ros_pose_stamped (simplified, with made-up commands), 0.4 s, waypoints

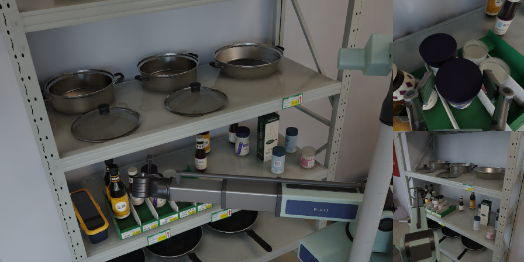R 660 533 128, 73 -43 -53, -51 -86 0, 77. Base. Camera -533 889 1075, 78 -36 -51, -44 -89 -5
pose: {position: {x: 0.6599, y: 0.5330, z: 0.1283}, orientation: {x: 0.844, y: -0.232, z: 0.466, w: 0.128}}
gripper: {position: 0.0775}
base: {forward: 0.0000, left: 0.0000, turn_left: 0.000}

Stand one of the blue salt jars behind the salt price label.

pose: {position: {x: 0.6313, y: 0.5499, z: 0.1594}, orientation: {x: 0.844, y: -0.232, z: 0.465, w: 0.129}}
